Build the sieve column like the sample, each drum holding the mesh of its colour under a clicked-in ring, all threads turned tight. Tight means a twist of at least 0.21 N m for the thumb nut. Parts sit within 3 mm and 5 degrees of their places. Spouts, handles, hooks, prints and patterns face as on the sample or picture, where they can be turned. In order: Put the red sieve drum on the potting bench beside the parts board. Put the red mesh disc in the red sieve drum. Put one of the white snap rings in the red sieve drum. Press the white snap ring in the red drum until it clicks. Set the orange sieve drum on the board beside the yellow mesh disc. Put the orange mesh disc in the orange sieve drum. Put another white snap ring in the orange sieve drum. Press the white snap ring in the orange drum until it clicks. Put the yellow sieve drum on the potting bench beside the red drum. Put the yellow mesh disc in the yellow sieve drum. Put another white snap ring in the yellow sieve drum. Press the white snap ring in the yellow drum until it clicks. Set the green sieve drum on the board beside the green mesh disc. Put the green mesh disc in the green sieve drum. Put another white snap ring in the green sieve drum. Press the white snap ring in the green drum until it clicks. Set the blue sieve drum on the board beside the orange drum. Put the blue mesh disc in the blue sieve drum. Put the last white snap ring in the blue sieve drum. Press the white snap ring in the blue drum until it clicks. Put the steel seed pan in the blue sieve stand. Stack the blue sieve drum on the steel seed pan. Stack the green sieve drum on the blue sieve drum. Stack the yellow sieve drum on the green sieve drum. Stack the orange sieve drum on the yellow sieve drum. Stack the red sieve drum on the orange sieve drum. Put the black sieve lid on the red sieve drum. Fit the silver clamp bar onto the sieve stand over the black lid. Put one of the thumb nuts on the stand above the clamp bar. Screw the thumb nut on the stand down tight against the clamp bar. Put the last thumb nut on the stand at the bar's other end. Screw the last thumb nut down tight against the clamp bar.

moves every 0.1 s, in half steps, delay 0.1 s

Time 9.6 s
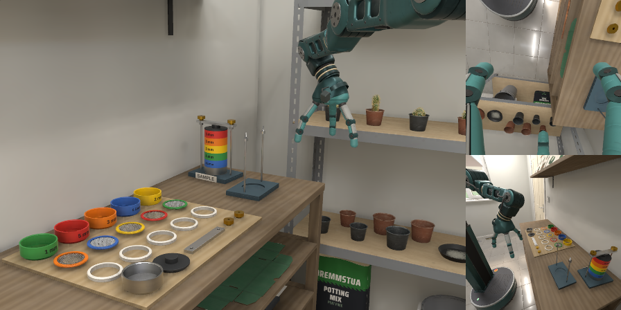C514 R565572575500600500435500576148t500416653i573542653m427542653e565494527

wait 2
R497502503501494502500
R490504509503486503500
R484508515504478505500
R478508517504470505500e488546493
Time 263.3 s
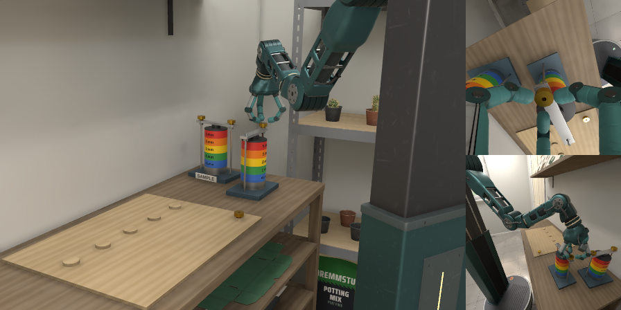C514 R526575645500600500515500401029t500477636i520512636m480511636e549542570

Rt500503500i496498500m504498500
hold
Rt500499500i499500500m501500500
Rt500505497i492495495m508495495
Rt500501500i499499500m501500500
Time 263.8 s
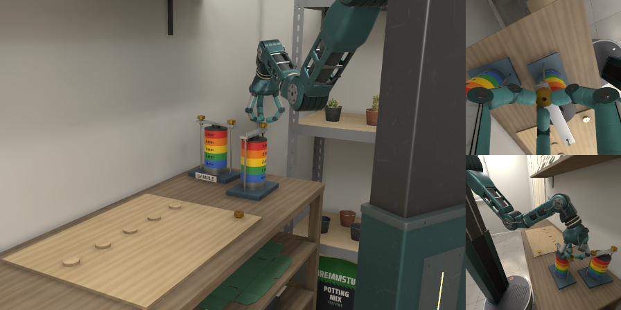C514 R526575645500600500515500401022t500480636i516509636m484509636e549542570

Rt500504498i494497497m506497497
R500504500t500510494i488493491m512493491
R500514500t500500501i503501502m497502502
R501516498501524502500t500497503
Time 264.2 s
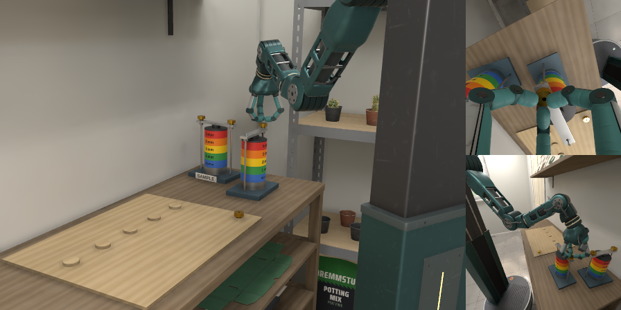C514 R526576645500600500515500401008t500485633i510506632m491505632e549542570

R501510498500568500500
R499506498500602500500t500496503
R498506499499614498500t500497503i504502503m496502503
R498508501498616499500t500497503i504502503m497502503
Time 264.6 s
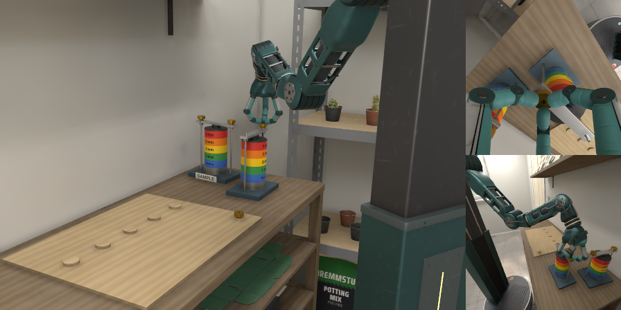C514 R526577645499600500474500403015t500484635i514508635m486508635e546540570

R498508501498618499500t500497503
R500508500500618500500i503502503m497502503
R500508500499616498500t500497503i503502503
R500504500498592499500
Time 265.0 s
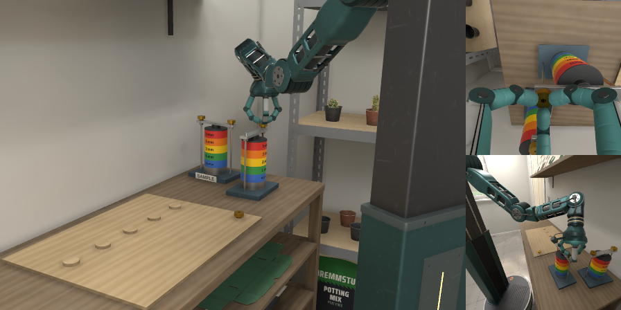C514 R526577645499600501411499454018t500483635i515509636m485509636e539530578

R500494500498548499500t500496503
R500492500498490499500
R500494500500432500500m499500500
R501496498500398500500t500501499i499499499m501499499
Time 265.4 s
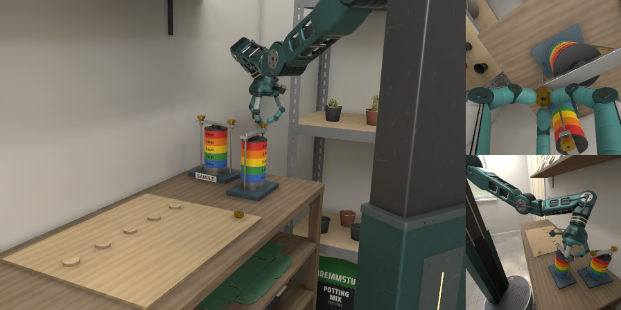C514 R526576645500600500401500488023t500480638i517510638m483510638e537522583

R503498495500388500500t500503498
R501500498500386500500i498499498
R502502499502384499500m501499499
R502500501502384499500
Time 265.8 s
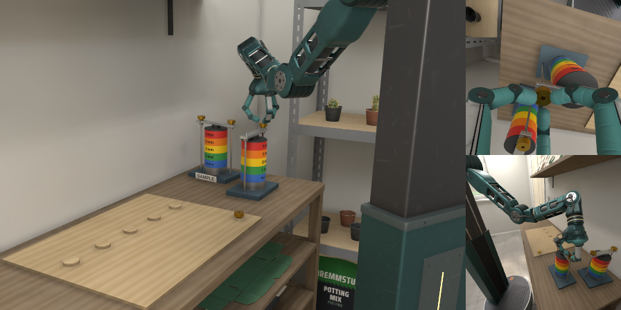C514 R526575645499600499437499422021t500482637i516509637m484509637e542535574

R502500499500386500500
R502504501500412500500
R502514499500454500500
R500516500500512500500
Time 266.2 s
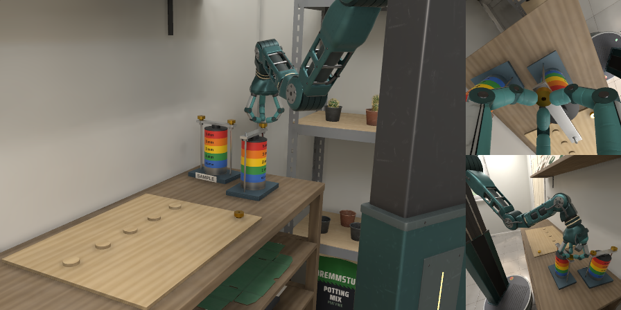C514 R526576645500600500509500400020t500482636i516509636m484509637e549542570

R499512498500568500500
R499510498498602501500
R498510501498616501500i500500501
R498510501498618499500t500499501
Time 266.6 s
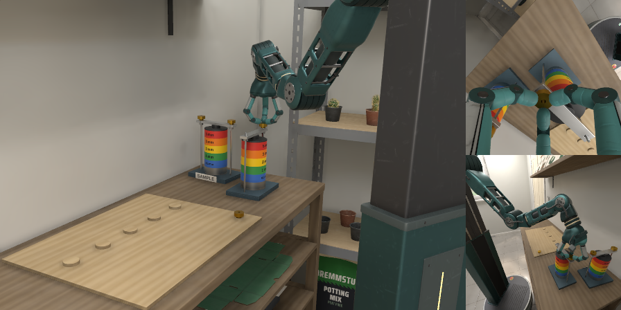C514 R526577645499600500475500403018t500483636i515509636m485509636e546540570

R498508501499618498500t500499502
R498508501499618498500i500500502m499501502
R498508501499618498500
R500504500499594498500t500498502
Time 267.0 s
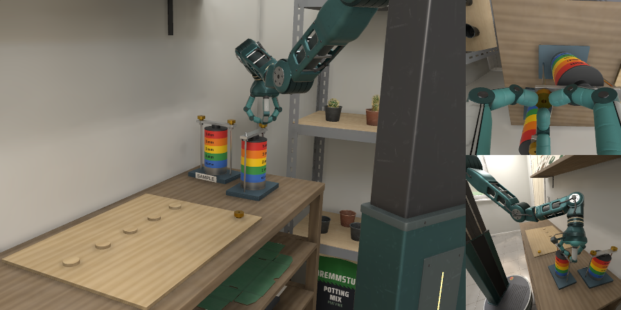C514 R526577645499600500411499454018t500483635i515509635m485508636e539530578

R500494500499550498500t500498502i501501502m498501502
R500492500498490499500t500498502
R500492500499434498500
R501496498500400500500t500501500i500500499m500500499
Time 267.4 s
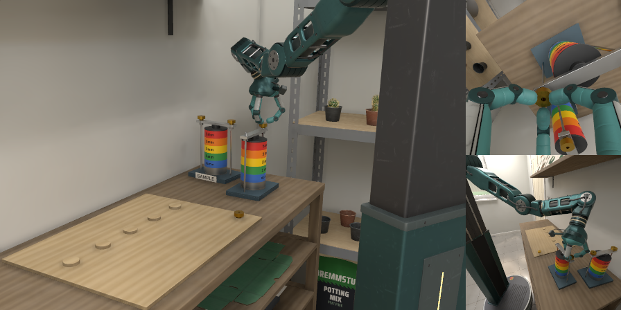C514 R526576645499600500401499487020t500481637i515509637m484509637e537522583

R503498495502388499500t500501499
R503498497502386499500
R502500499499386498500
R501502502500386500500
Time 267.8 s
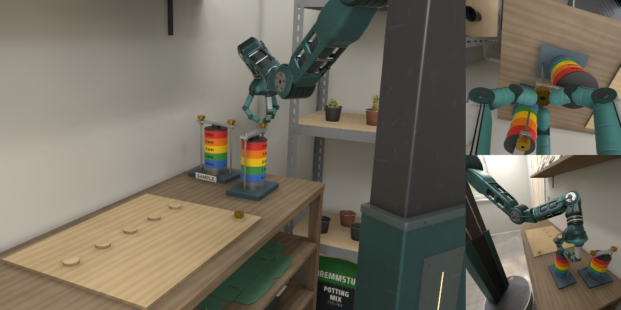C514 R526575645499600500437500422020t500482637i515509636m484509637e542536574

R501502502500384500500
R502500501502410499500
R502498499502454499500
hold
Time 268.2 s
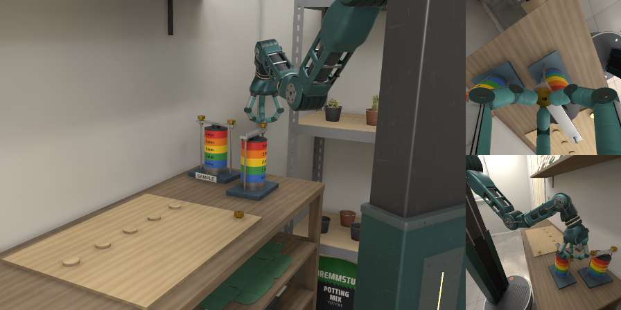C514 R526575645500600500509500400019t500482637i515509636m484509636e549542570

hold
R500502500
hold
hold
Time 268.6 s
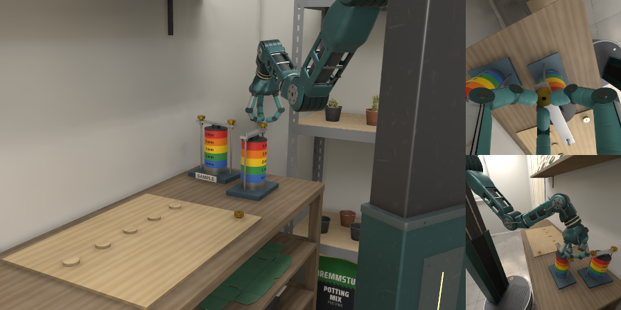C514 R526575645500600500515500401019t500482637i515509636m484509636e549542570

hold
R502502499
hold
hold
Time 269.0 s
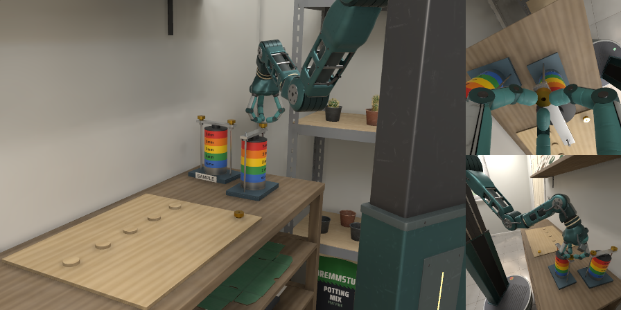C514 R526575645500600500514500401019t500482637i515509636m484509636e549542570

hold
R500508500
R502514499500508500500
R502514499498546501500
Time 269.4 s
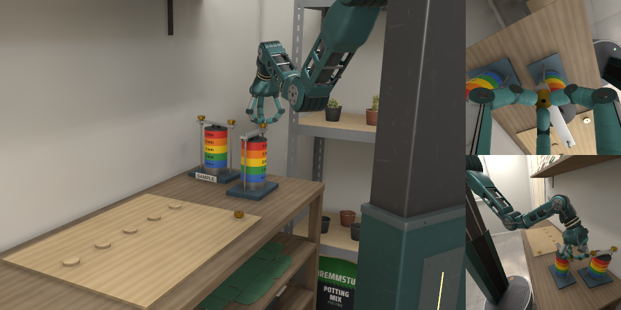C514 R526576645500600500514500401019t500482636i515509636m484509636e549542569

R501510498498588501500
R499510498498610501500m500500501
R500510500498616499500
R498510501498616499500i501500501
